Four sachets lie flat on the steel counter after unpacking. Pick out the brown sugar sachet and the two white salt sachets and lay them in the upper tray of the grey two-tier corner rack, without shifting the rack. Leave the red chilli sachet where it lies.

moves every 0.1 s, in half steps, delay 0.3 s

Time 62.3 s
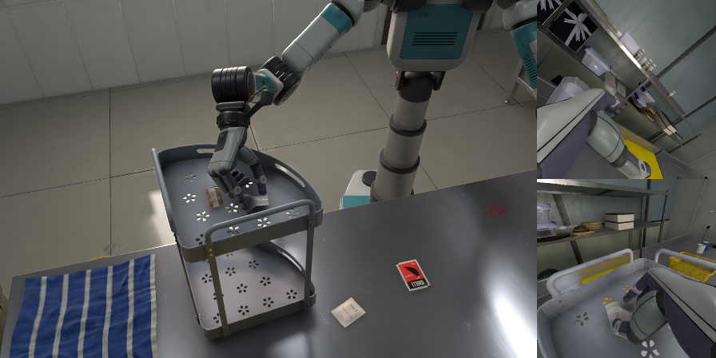C545 R486666404547578458435498424020t515520622i515574623m507536586r492531577l482532569e500673510 L644622416409508460459494591093t515510622i521397619m504395623r487394619l472399598e683692495

R573444519487520497500i500503500
R582456523487520497500t500503500i500501499
R589470526487520499500t500504500i500497500
R593492527487520499500i500497500
R593514527490520500500i500495500
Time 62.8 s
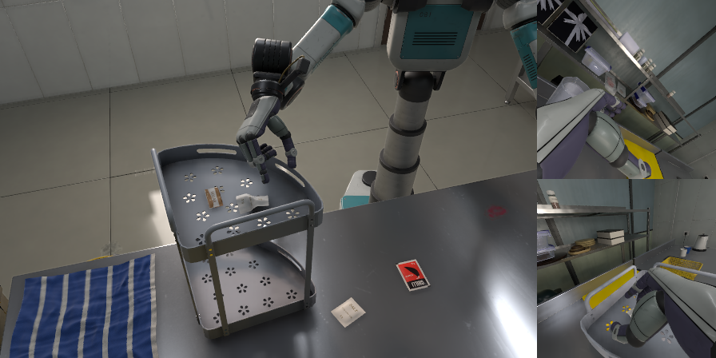C545 R501651407539571442423491437028t515516622i515581623m506537587r492532578l482532570e502677510 L644622416409508460459494591093t515510622i521397619m504395623r487394619l472399598e683692495

R584536523492520500500i499496500
R575556519494520499500e541550515
R565572515494518499500i500496500e541552523
R555582513496518499500t500512498i501485498m501498497r500499497l501499498e544554528
R545590507498518499500t500501500i500499500m501500500r499500500l500500501e543550531
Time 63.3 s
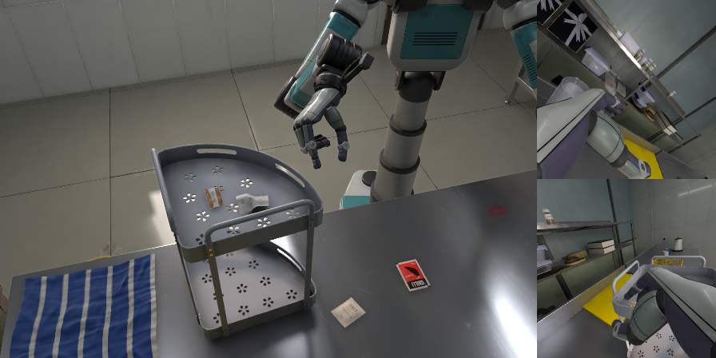C545 R527656414525564427411486457021t515520622i515575623m506537587r492532578l482532570e515690511 L644623415409508460459494591093t515510622i521397619m504395623r487394619l472399598e683692494

R537594499498518499500t500500501m500500501e543544531
R530596495500516500500r500500501e542540527
R524598496502516500500e539534523
R519598493503516497500e538528522
R516598490505516495500e539522515
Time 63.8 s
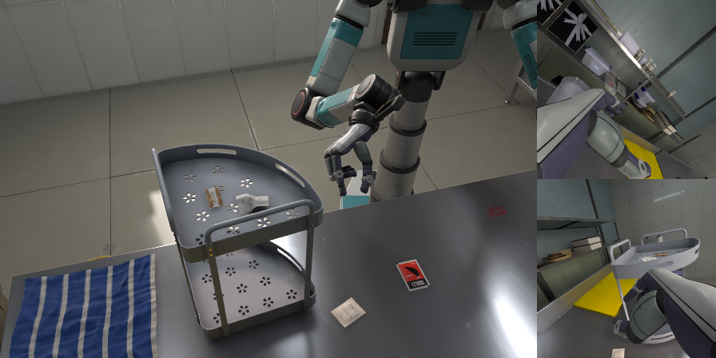C545 R538678415514561422405485472016t515523622i515572623m506536587r491532578l482532570e524702518 L644622416409508460459494591093t515510622i521397619m504395623r487394619l472399598e683692495

R514596488505516495500e537518509
R509598487507516494500e536514506
R506596482507514494500e536510497
R503596479507514494500e537504491
R502592475508514492500e530498480
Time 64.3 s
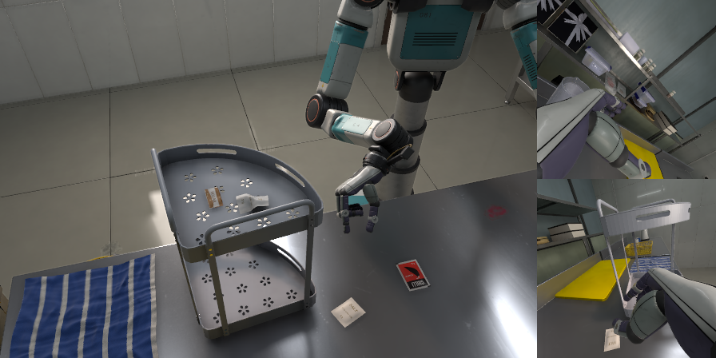C545 R542706412504564423402489486018t515522622i515573623m506536587r492531578l482532571e535709523 L644622416409508460459494591093t515510622i521397619m504395623r487394619l472399598e683692494

R501586471508512492500e512486466
R499576471508510492500e499478461
R495560472507510494500e498476459
R495540479505508495500e505484470
R497522486e508492482
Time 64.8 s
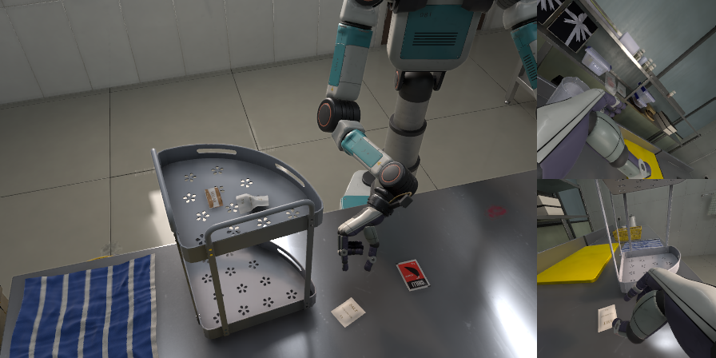C545 R543732405499570428400497498018t515522622i515573623m506536587r492531578l482532571e543709519 L644622416409508460459494591093t515510622i521397619m504395623r487394619l472399598e683692494

R499508494
hold
R500498502
L500500500
R498500499 L500500498
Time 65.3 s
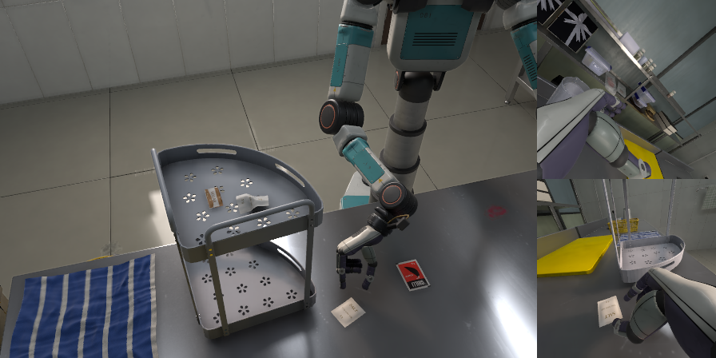C545 R542741401498572430400500503018t515522622i515573623m506536587r492531578l482532571e544706512 L644622416409508459459494591093t515510622i521397619m504395623r487394619l472399598e683692495

R495500497 L498498500
R494500491
R493504479
R490510467
R491512463 L502500501
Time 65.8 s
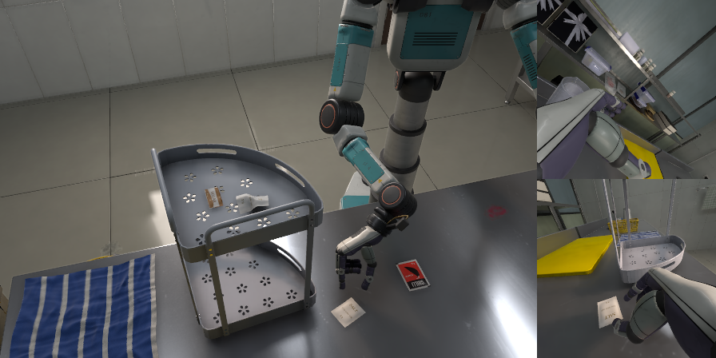C545 R541741400498572430400500503018t515522622i515573623m506536587r492531578l482532571e544705511 L644622416409508460459494591093t515510622i521397619m504395623r487394619l472399598e683692494

R491514465
R491516471
R493520481
R498520490
R500516498
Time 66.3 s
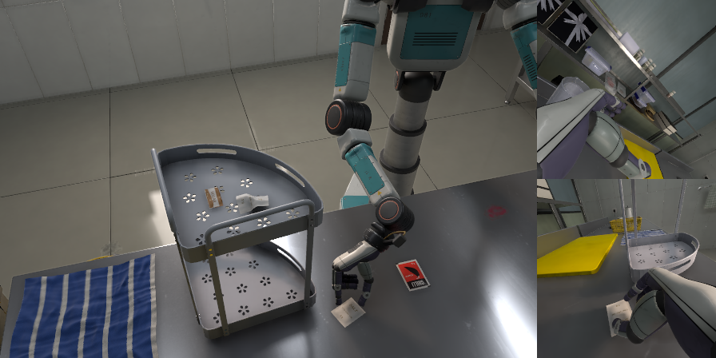C545 R539744391498572430400500503018t515522622i515573623m506536587r492531578l482532571e547700504 L644622416409508460459494591093t515510622i521397619m504395623r487394619l472399598e683692494

R500512500
R500508500
R500506502
Rt498500500 L500500498
Rt498504500i500496500
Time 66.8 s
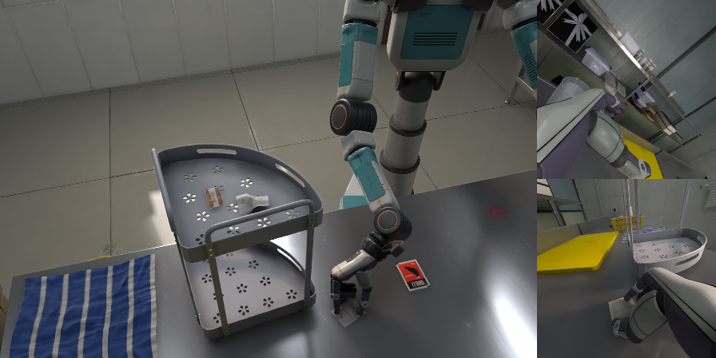C545 R538749389498571430400500503018t517522622i515573623m506536587r492531578l482532571e550697500 L644622416409508460459494591093t515510622i521397619m504395623r487394619l472399598e683692494

Rt498507500i500493500
Ri500492499
Rt498506499i500492499
Rt498506499
Rt498506499i500498500
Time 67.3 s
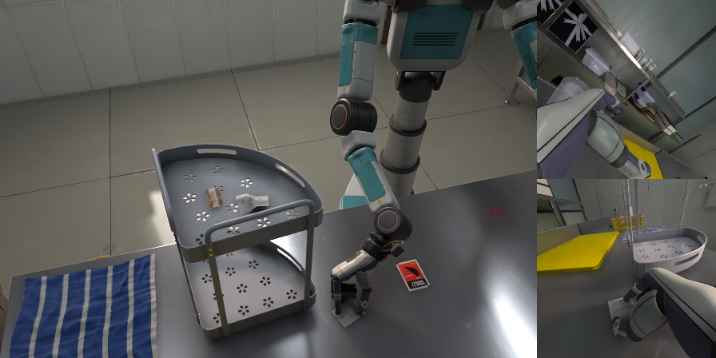C545 R538749389498571430400500503014t517525623i515570623m506536587r492531578l482532571e550697500 L644622416409508460459494591093t515510622i521397619m504395623r487394619l472399598e683692494

hold
Rt498505500i500498500
R499504502i500497500
Rt498505500i501496500 L498498500
Rt498505499i501495499 L500500500
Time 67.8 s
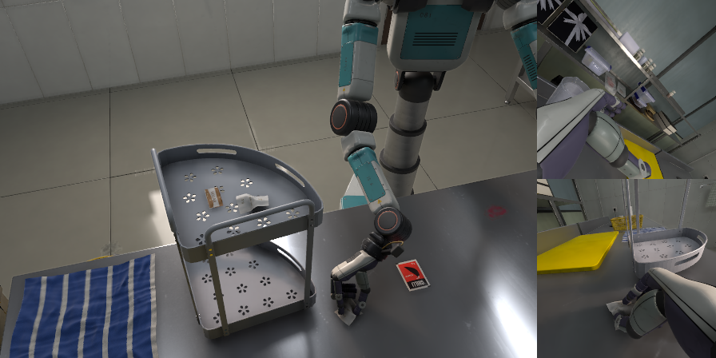C545 R538749389498571430400500503004t518531622i516564622m506536587r492531578l482532571e550697500 L644622416409508460459494591093t515510622i521397619m504395623r487394619l472399598e683692494

Rt497505499i501495499
hold
Rt497504500i500499500
Rt497505500i500499500
Ri500498500
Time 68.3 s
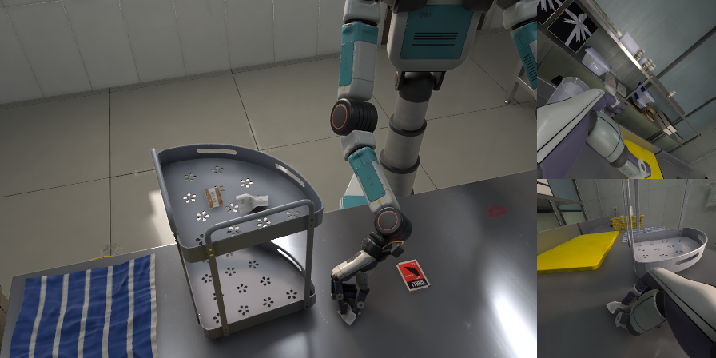C545 R538749389498571430400500502000t518535622i516559622m506536587r492531578l482532571e550697500 L644622416409508460459494591093t515510622i521397619m504395623r487394619l472399598e683692494

Rt497506499i500496499
Rt497506499i500495499
Rt497506499
Rt497506499
Rt497506499i501496499
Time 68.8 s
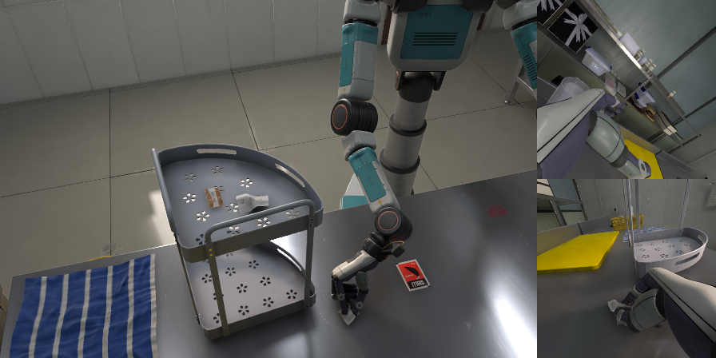C545 R539749389498571430400500502000t518538623i516558621m506536587r492531578l482532571e550697500 L644622416409508459459494591093t515510622i521397619m504395623r487394619l472399598e683692494

Rt497507499i501496499
Rt497502499
Rt498509496i501493498m500500499r500500499l501500500
Rt499520490i503482493m500498496r500499496l501500497
Rt501531483i505473487l502499496
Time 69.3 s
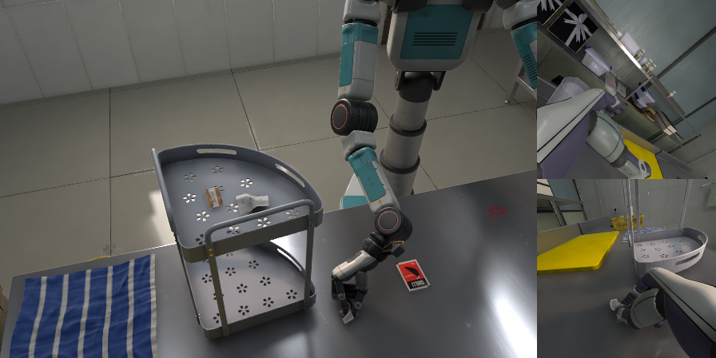C545 R538749389498571430400500502000t518540624i517556621m506537587r492531578l482532571e550697500 L644622416409508459459494591093t515510622i521397619m504395623r487394619l472399598e683692494

Rt502532482i506471486m501498496r500499496 L498498500
R497500505m501498496r500499496l502499496
R499494502m501498496r500499496l501499496 L498500500
R498482500m500498496r500499496l501499496 L500500500
R496468501t500524488i504479491m500498496r500499496l501499496 L500500500
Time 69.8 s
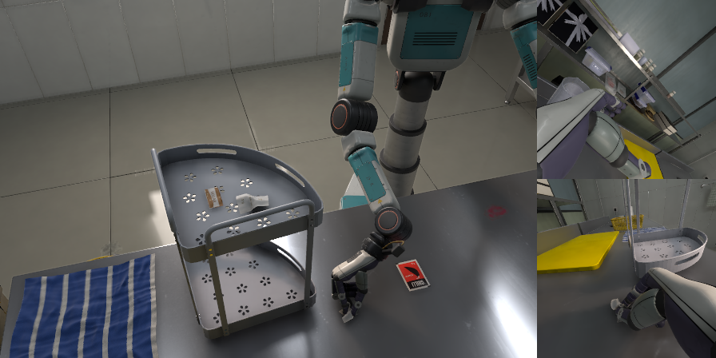C545 R538749389498571430400500502000t518540623i517556621m506535584r492530575l483531567e550697500 L644622416409508459459494591093t515510622i521397619m504395623r487394619l472399598e683692495

R498454500t499517493i502486495m500498496r500499496l501500496
R500450502m500499496r500499496
R500458502m501499496r500499496e486498501 L500498502
R502470501m501499496r500500496l500501498e489496498
R502484500m501499496r500500496
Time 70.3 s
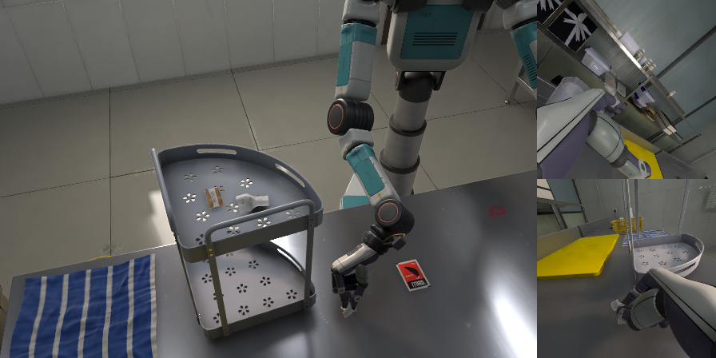C545 R538741389498572430400500503000t516541622i516557621m506534582r492529569l484530560e548698501 L644623416409508460459494591093t515510622i521397619m504395623r487394619l472399598e683692494

Rm500499496
Rm500499496r500500497
Rm500499496
Rm501499496
Rm501499496
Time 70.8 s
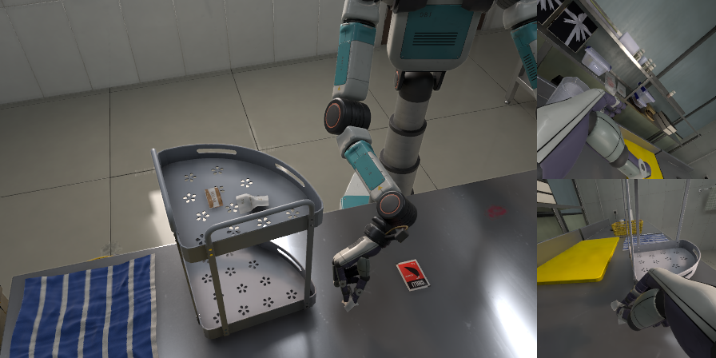C545 R538736389498572430400500503000t516541622i516557621m506534580r492528565l483531557e546698502 L644622416409508460459494591093t515510622i521397619m504395623r487394619l472399598e683692494

Rm501499496
Rm500499496
Rm500499496
Rm500499496
Rm500499496
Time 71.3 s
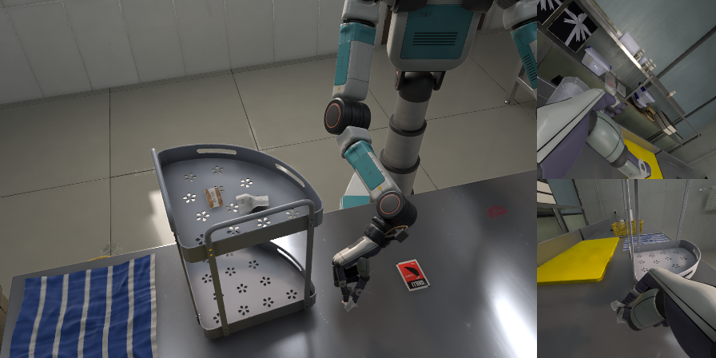C545 R538736389498572430400500503000t516542622i516557621m507534577r492528564l483531557e546698502 L644622416409508460459494591093t515510622i521397619m504395623r487394619l472399598e683692494

Rm500499496
hold
hold
hold
hold
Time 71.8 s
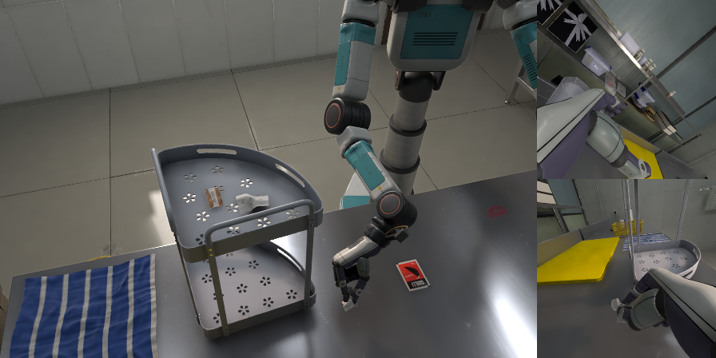C545 R538736389498572430400500503000t516542622i516557621m507533572r492528564l483531557e546698502 L644622416409508460459494591093t515510622i521397619m504395623r487394619l472399598e683692494

hold
hold
hold
Rm501499499
R500498500
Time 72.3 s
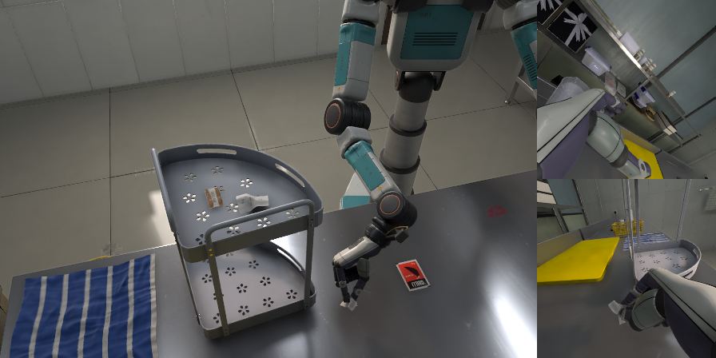C545 R538736389498572430400500503000t510543622i516557621m506533571r492528564l483531557e546698501 L644622415409508460459494591093t515510622i521397619m504395623r487394619l472399598e683692494

R501500498
hold
Rt508514495
R500498502
hold
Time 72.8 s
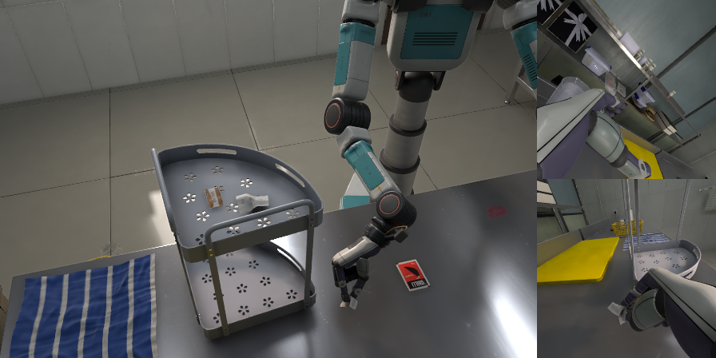C545 R538736389498572430400500503000t508543621i517556621m506533571r492528564l483531557e546698502 L644622416409508460459494591093t515510622i521397619m504395623r487394619l472399598e683692494

R497498503t510516494i502489496
hold
Rt510517494i502489496
R500500500t511519494i502489496
hold
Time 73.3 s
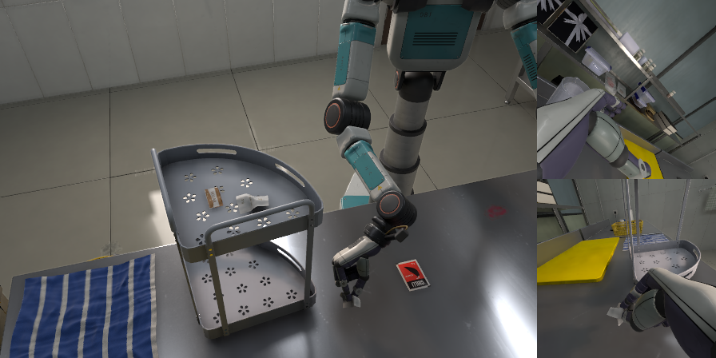C545 R538735389498572430400500503000t505541622i518550619m506533571r492528564l483531557e546698502 L644622416409508460459494591093t515510622i521397619m504395623r487394619l472399598e683692494

Rt511519494
Rt511519494i499491496
hold
hold
hold
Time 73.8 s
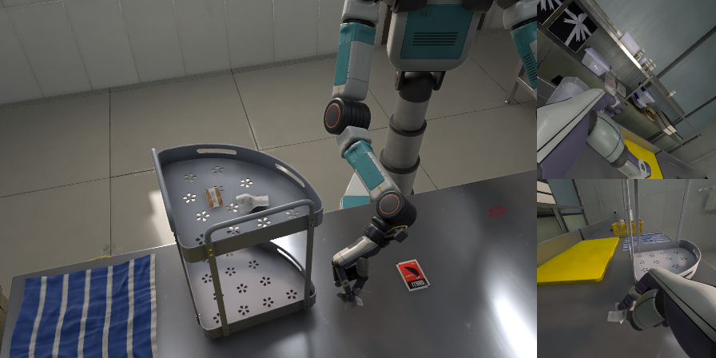C545 R538736389498572430400500503000t505543622i520547618m506534571r492528564l483531557e546698502 L644622416409508460459494591093t515510622i521397619m504395623r487394619l472399598e683692494

hold
L501498504
R500500500
hold
hold
